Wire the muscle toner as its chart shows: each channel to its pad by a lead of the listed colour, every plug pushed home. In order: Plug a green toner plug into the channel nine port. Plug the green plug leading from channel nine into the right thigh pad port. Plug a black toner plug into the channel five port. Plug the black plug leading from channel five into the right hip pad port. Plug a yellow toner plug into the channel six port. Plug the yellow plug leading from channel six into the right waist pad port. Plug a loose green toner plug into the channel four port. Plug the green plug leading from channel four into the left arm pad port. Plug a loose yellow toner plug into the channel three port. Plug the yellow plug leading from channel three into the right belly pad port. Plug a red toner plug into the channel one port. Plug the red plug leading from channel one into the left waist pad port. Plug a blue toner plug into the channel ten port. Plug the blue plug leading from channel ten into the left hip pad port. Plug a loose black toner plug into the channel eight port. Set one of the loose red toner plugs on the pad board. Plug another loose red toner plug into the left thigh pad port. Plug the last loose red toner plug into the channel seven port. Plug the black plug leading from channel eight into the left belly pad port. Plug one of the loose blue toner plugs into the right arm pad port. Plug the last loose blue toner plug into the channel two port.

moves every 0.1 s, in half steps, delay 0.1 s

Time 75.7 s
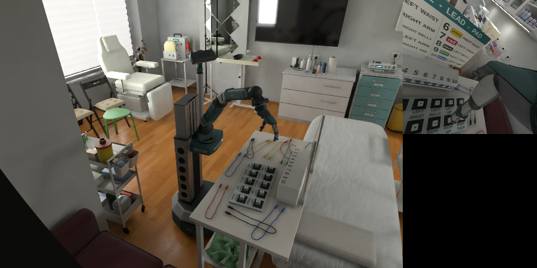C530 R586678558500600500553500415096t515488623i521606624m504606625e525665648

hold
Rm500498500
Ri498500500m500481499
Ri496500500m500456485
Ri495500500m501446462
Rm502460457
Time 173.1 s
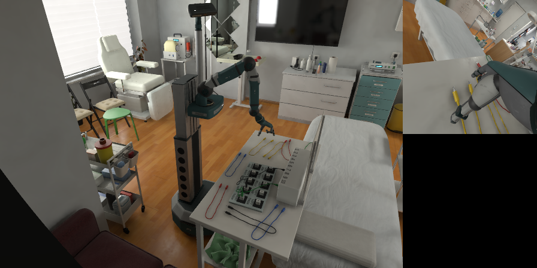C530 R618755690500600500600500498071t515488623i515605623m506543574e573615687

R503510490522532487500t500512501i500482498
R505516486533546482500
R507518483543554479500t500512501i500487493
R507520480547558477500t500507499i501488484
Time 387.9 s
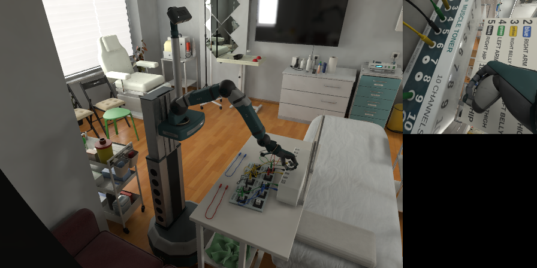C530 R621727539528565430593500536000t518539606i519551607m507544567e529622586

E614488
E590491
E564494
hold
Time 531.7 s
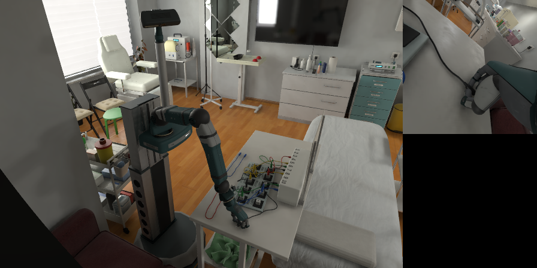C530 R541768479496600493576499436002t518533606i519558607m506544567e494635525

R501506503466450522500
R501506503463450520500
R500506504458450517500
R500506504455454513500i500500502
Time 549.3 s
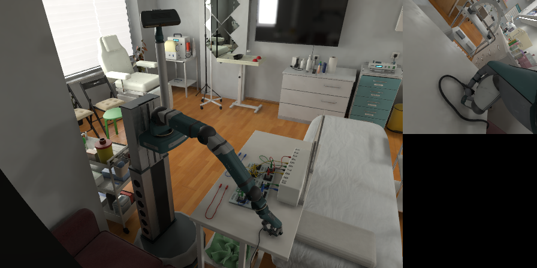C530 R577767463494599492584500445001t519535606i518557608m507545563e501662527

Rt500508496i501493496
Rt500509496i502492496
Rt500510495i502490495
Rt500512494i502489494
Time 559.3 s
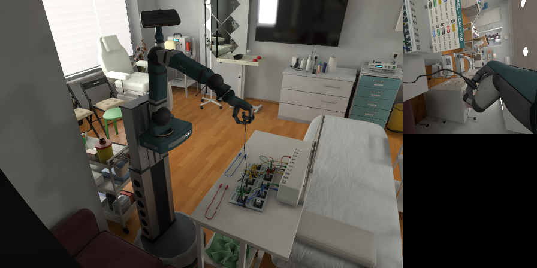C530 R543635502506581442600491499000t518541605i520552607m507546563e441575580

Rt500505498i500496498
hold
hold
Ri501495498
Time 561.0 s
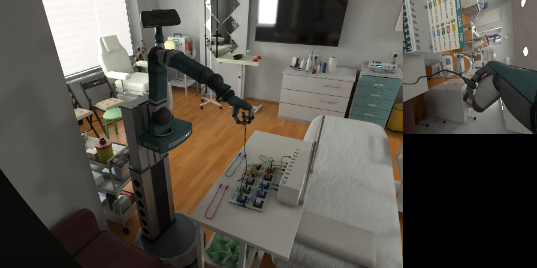C530 R543635503506582442600491499000t518541606i520551607m507546563e441575580

hold
hold
hold
hold
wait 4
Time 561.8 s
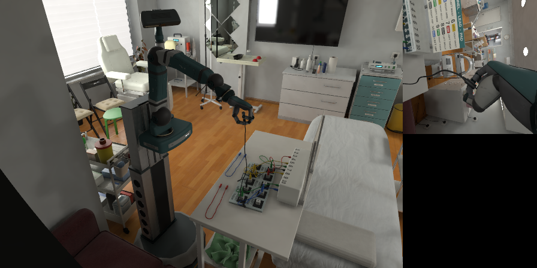C530 R543635503506582442600491499000t518541606i520551607m507546563e441575580

hold
hold
hold
hold
hold
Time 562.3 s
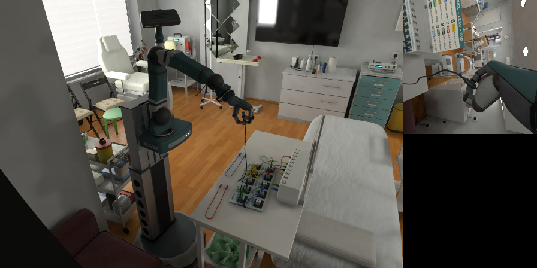C530 R543635503506582442600491499000t518541606i520551607m507546563e441575580

hold
hold
hold
hold
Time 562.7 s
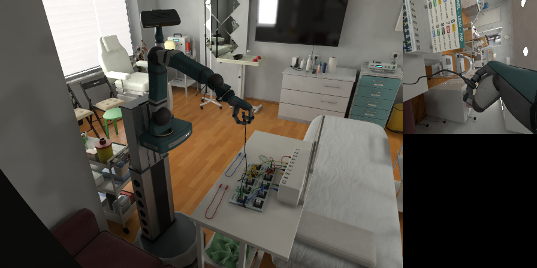C530 R543635503506582442600491499000t518541606i520551607m507546563e441575580

R495488493502504497500
R491478488505508496500
R486472485507512495500
R485474482507512495500
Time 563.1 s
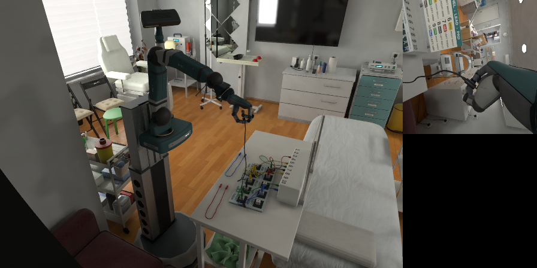C530 R542631501506583445599489493000t518541606i520551607m507546563e440575581

R484478477505512496500
R480486475505512496500
R478492474505512496500
R477498473504512498500
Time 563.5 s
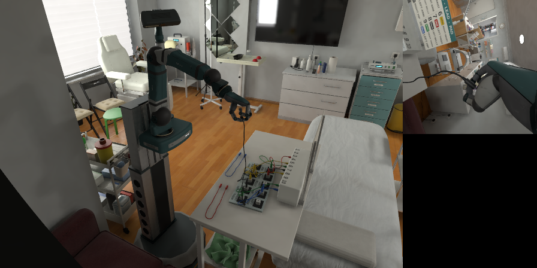C530 R538628496504585448598486484000t518541606i520551607m507546563e440575581

R478500471504512498500
R478502471504512498500
R477502473504512498500
R476502474502510497500
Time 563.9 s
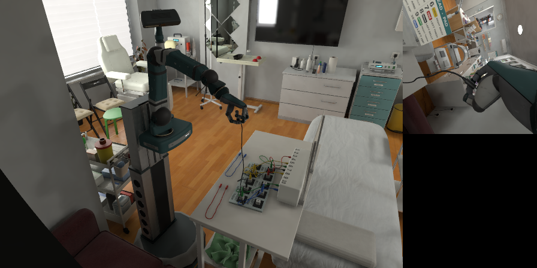C530 R533628490501587450596484475000t518541606i520551607m507546563e440575580

R477502475501510498500
R480502479501508498500
R483502481501508498500
R487500486501506498500
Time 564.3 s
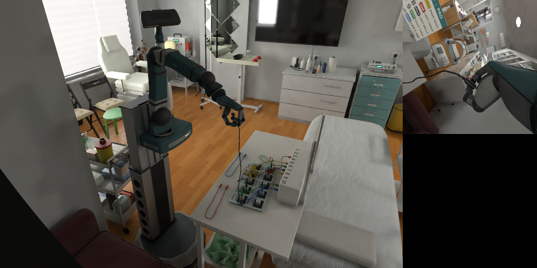C530 R529629486500587451594483469000t518541606i520551607m507546563e440575580

R491500492
R495500497500502500500
hold
hold
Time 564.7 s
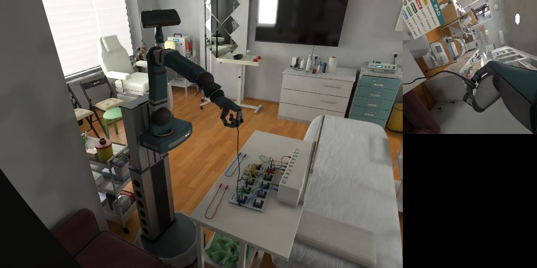C530 R528629485499587451593483467000t518541606i520551607m507546563e440575580

hold
hold
hold
hold
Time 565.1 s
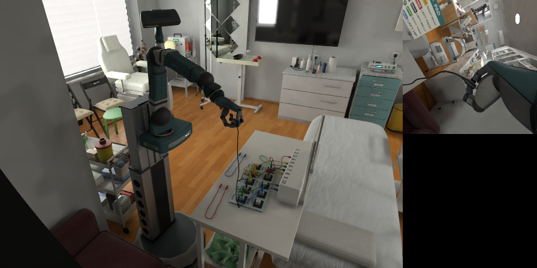C530 R528629485499587451593483467000t518541606i520551607m507546563e440575580

hold
hold
R490502490500504500500
R478504478502506501500
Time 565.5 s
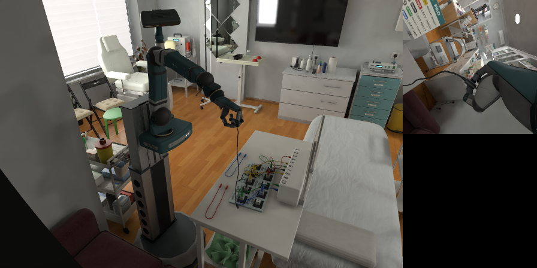C530 R527629484499587451593483467000t518541606i520551607m507546563e440575580

R474508473502508501500
R478516471500508500500
R493532475503506499500
R512546479504504500500
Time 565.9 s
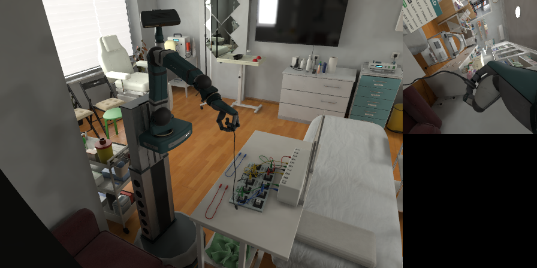C530 R523633479496588453591483461000t518541606i520551607m507546563e441575578

R526554483504502500500
R533556487504500500500
R537558492504498500500
R541562494504498500500
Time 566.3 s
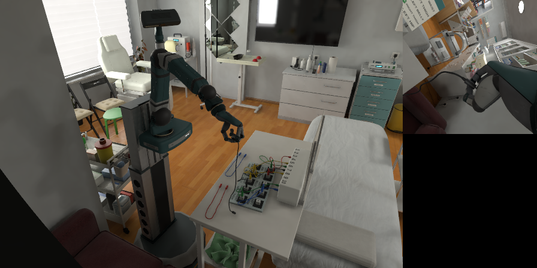C530 R530645476496590456591485461000t518541606i520551607m507546563e448576571

R546564497504498500500
R548566498506498501500
R551566500506496501500
R553566501504496500500
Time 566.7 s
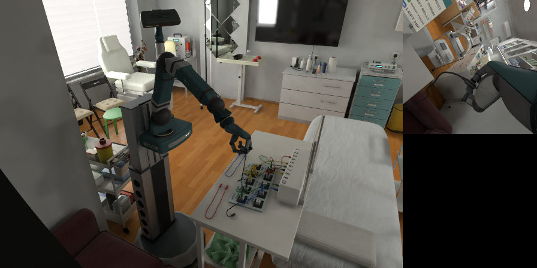C530 R539659475496592461592488462000t518541606i520551607m507546563e457580562

R552568502504496500500i501494497
R551568504506496501500t501508496i501493496
R551566504506498501500t501507497i500494497
R553568505507498500500t501508496i499493496
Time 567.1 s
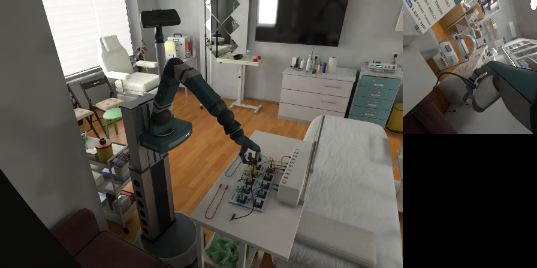C530 R550674475496593465593490464000t517541606i521550607m507546563e467586555

R551568508507498500500t501507497i499494497
R549568507506498501500t501508495i500493495
R549568507506498501500t502509495i500492495
R548570509507498500500t502508495i502493495
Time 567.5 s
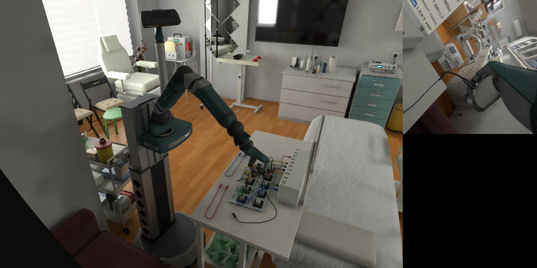C530 R561689476496595470593493465000t517541607i519551608m507546563e478594548

R548570509505500499500t502510494i502492494
R546570508505500499500t502511494i502491494
R544570507507500500500t502512493i502489493
R544570504506500501500t503513492i503488492
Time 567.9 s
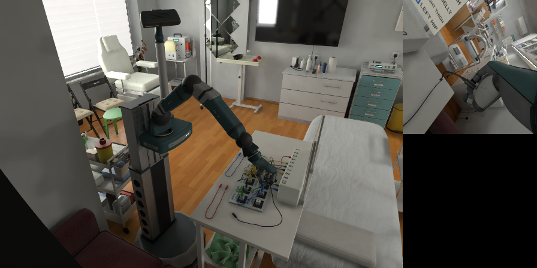C530 R570704478495597475593495465000t517541607i519551608m507546563e487604543

R544572504505500499500t502513492
R543574502505502499500t502509495i502492495m500500498
R539572500505502499500t501504497i501497498m500501497
R538574499505502499500t501501498i501499499m500500499
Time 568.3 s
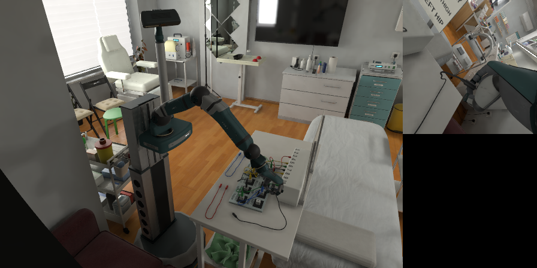C530 R579720478495598479593497463000t517541607i519551608m507546561e496617539

R533574496505504499500i501500499m500499503
R526576492507506500500t500501499m500498505
R517574487505506499500t500501499i500499499m500499505
R510572483505506499500m500499504
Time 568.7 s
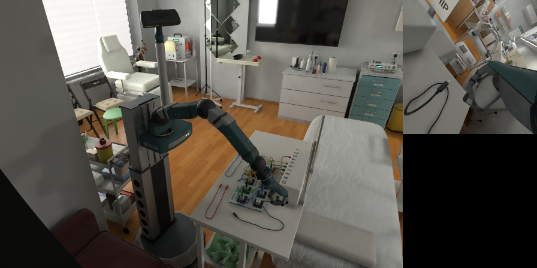C530 R585736476494599484592499460000t517540606i520552607m507544565e502633536

R503570479505508499500
R500570477505508499500
R495566476504508498500
R488560477504510498500
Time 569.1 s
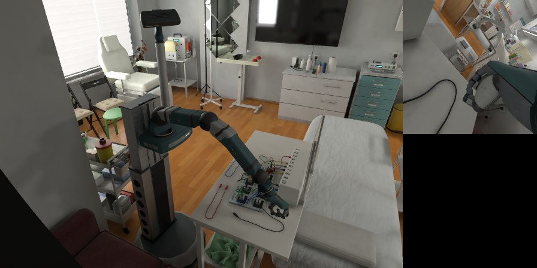C530 R585751472493599488589501454000t517540606i520552607m507544567e504648532

R482552476504510498500
R476548477501508498500
R477544480501508498500
R480540482501508498500
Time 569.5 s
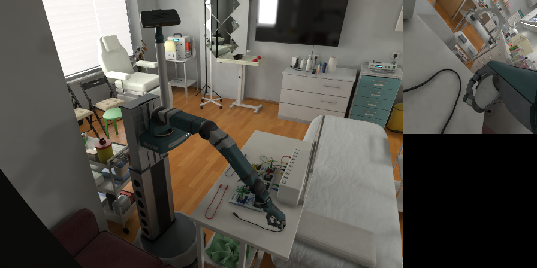C530 R581761467494599491586501448000t517540606i520552607m507544567e503656529

R485536487m500500501
R489530491500502500500t500502499
R496516495
R498506499
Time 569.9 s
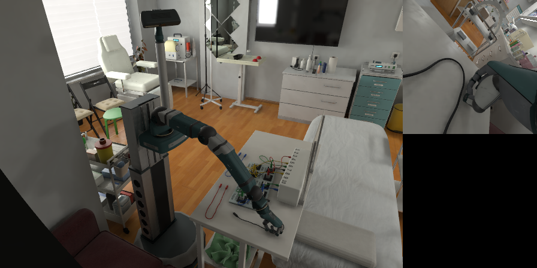C530 R579767465494599492584501446000t517540606i520552607m507544568e502662528

hold
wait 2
R500474500
R496450502501502498500
R479438516503508495500
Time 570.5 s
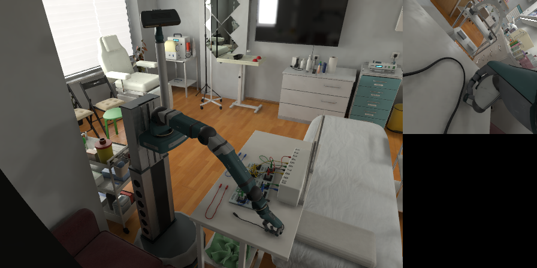C530 R579764465494599491584500446000t517540606i520552607m507544568e502656528

R457446535509516492500
R433466556514526487500
R415488571519534483500t501502499
R406500575520536482500
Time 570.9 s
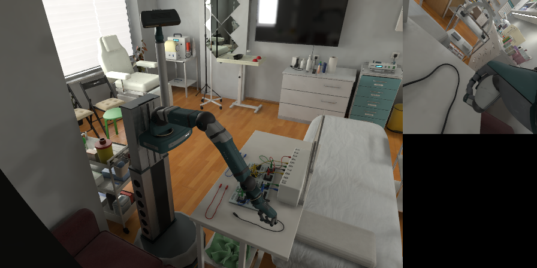C530 R568755475502600499575498434000t517540606i520552607m507544568e498635530

R406502575520536482500
R409504574520534482500
R417510572519532483500
R438530554513522489500
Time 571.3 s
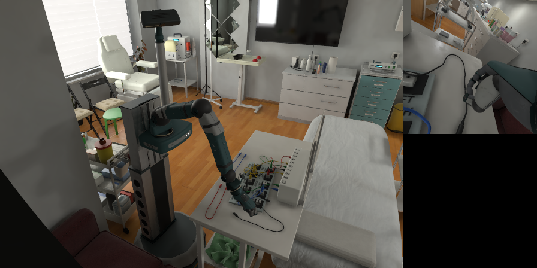C530 R549755491517598510556498417000t518540606i520552607m507544568e494624532

R464548535507512495500
R483558522
R489552512499498502500
R483532497492488509500
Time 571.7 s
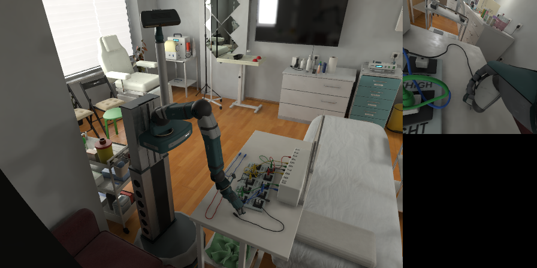C530 R542765498522597513549500413000t518540606i520552607m507544568e497631530

R473512482488480516500
R468502475485474522500
R469498473483470522500
R473498471479466525500
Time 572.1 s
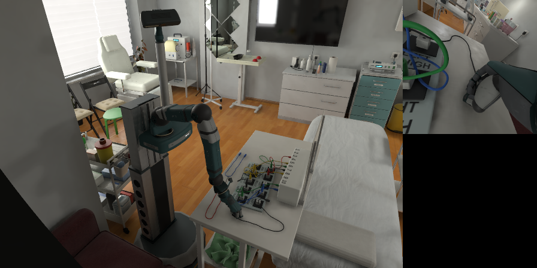C530 R536768494508599506562499422000t518540606i520552607m507544568e494631527

R478498466476462525500
R483500462475462523500t500504498i500496498
R485500461475464520500t501505498i501495498m500500499
R491498460474466517500t500501499i500500499m499500500
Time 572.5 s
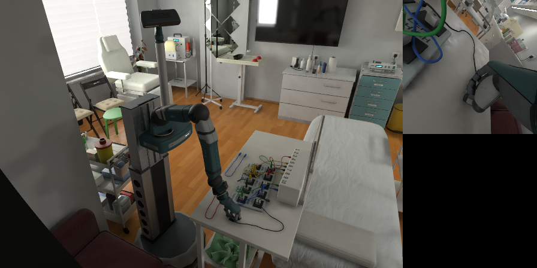C530 R531767487492599488581500442000t517541606i519551607m507544568e492631525

R493496464479474513500t500494501i499508501m500500504
R498488476497502498500t500490502i498512501m500500506
R500476488514530483500t500490502i498510501m500500505
R501468498527548474500
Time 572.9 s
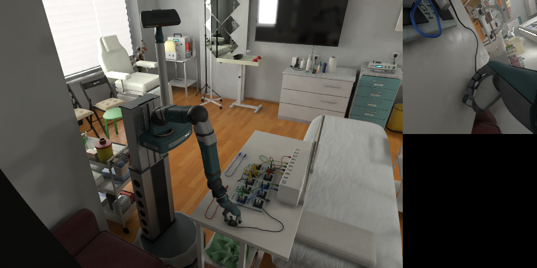C530 R531765480490597479585498448003t517534607i519560608m506543573e490630524

R502466501530554471500t500498499i499502500
R502468501529552473500
R502472501526546476500
R503480499520536482500
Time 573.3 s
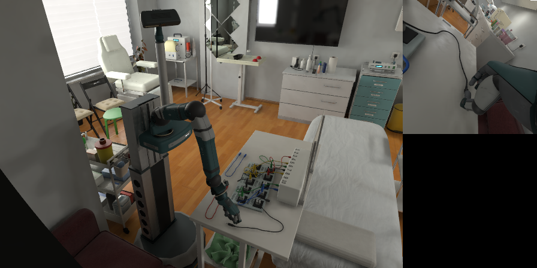C530 R531759481506600502560498420008t517530607i518564608m506544574e488624525

R503486499514524487500
R502492501507512492500
hold
R500500500500500500500
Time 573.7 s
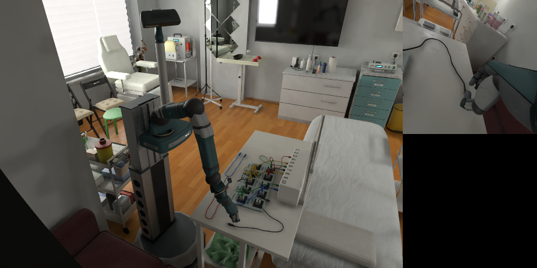C530 R532756481516598508546500411008t517530606i518564608m506544574e487623525

hold
hold
R515506478498494503500t500505500i501495500
R532514456495488509500
R542524443493484512500i500495500
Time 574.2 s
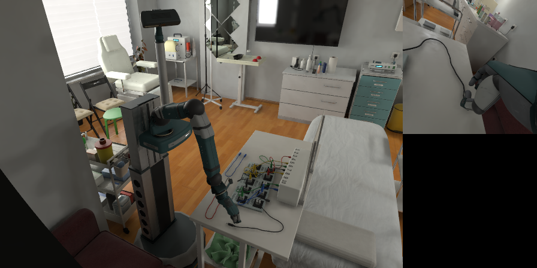C530 R535758477512599507550500413003t517534606i518560608m506544574e488626524

R540530442490480513500i500494500
R527536460490480513500t500501500
R515540481491480511500t500502500i501494499
R516532505493482508500t500502500i501495499
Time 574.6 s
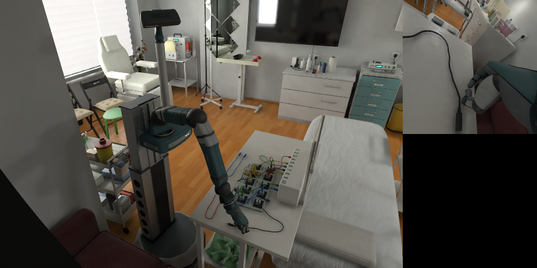C530 R541765468502600502562501422000t517536607i519554608m506543574e490637521

R521518524495486504500t500503500
R522508538497488501500t500503500i500497500
R523504544498490499500t500504500i500496499
R527500546500492500500t500505500
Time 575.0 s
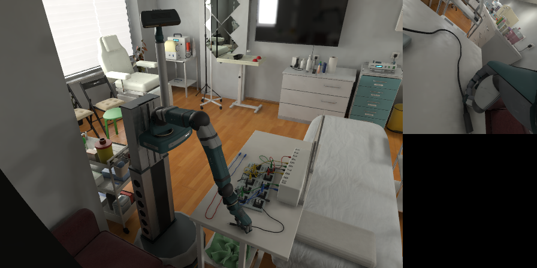C530 R546768475500600500569500428000t517539607i519550608m506543574e494638524

R530502545500492500500
R531502543500490500500t501506499
R532502544500490500500
R533502542500490500500t501506499i500499499
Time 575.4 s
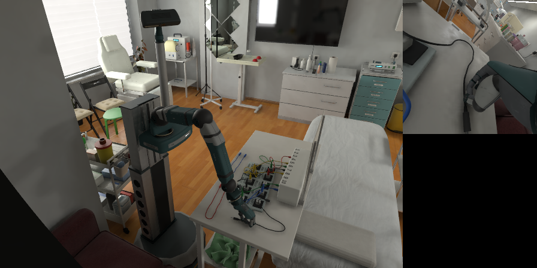C530 R552767484500600500574500433000t517541608i519551608m506543574e498637528

R533500540502492501500t501506499
R521486531505502496500t501502498
R506470517509512492500t502502497i501496497
R477458500511526488500t501499498i500499498
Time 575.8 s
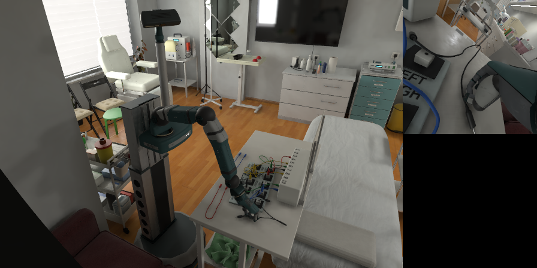C530 R557764490503600503574500432000t517541607i519552608m506544574e499634532

R451454485514538483500t500494499i499507499
R434462478515542481500t500489501i498512500
R426474476513540482500
R435484481510534487500i499506500
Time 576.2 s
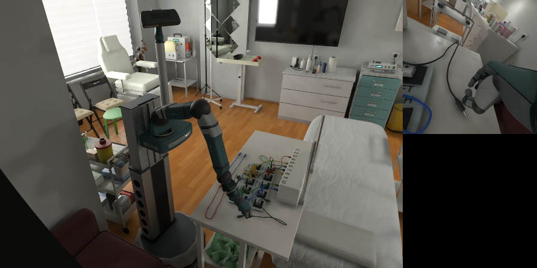C530 R545756487518598510551499414006t517532607i518562608m506544574e492625529

R451488488508524491500t501498499
R474494492503514495500t500499499
R490500497501504498500
hold
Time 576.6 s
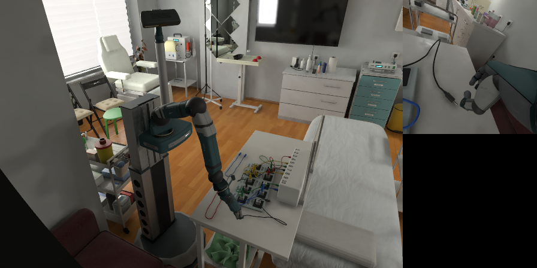C530 R538755485524597511541500409009t517530607i518564608m506544574e489623527

hold
hold
R510516515504510489500
R520534530508518479500
R521546535509520473500
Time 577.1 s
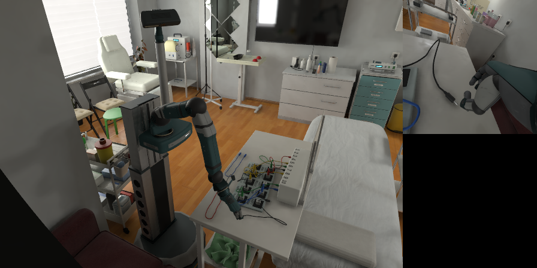C530 R540757487529595512536500407009t517530607i518564608m506544574e492626527

R520546533508520474500
R513542521506512482500
R507536508t500504499i500496500
R501522503501502498500t500503499i500498500
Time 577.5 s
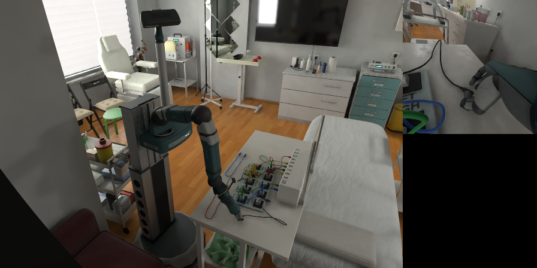C530 R544766493544589512526500403009t517530607i518564608m506544574e496636527

Rt500504500i500496500
Rt500501500i500499500
Rt500502499i500497499m500500498
Rt500504498i501495498m500500497
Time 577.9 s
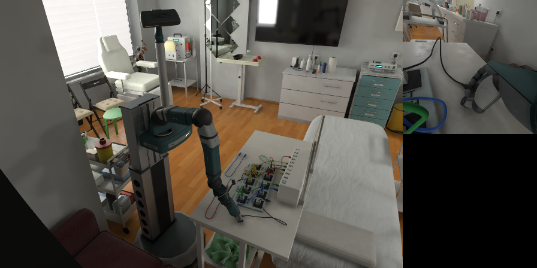C530 R544768493545589512525500403004t518533606i518561607m506543574e496637527

R500502500499498502500t500505498m500500497
R502500501495486513500m500500497
R502500501492474526500t500502500i500498500m500500497
R503500499487462534500t500501500i500499500m500500497
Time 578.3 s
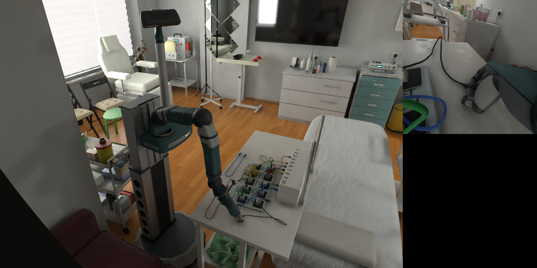C530 R544768493538592512532500405000t518536605i519559607m506544570e496635527

R503500499482454536500t500500501m500500497
R503500499478450534500m500501498
R502500501478450531500
R502500501475450527500t500501500m500500501
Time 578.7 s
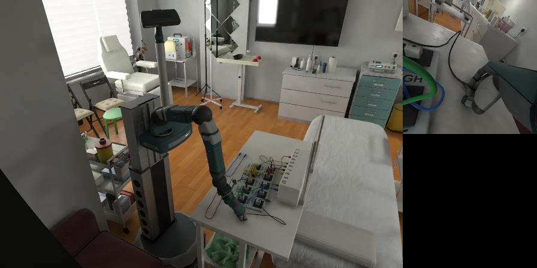C530 R543768492510599507562499421001t518535606i518559607m506544566e496633529

R503500499473448526500i500499500
R502500501470448524500m500500502
R503500502467448520500t499500500m500500502
R503500502464448518500i500500501m500500503
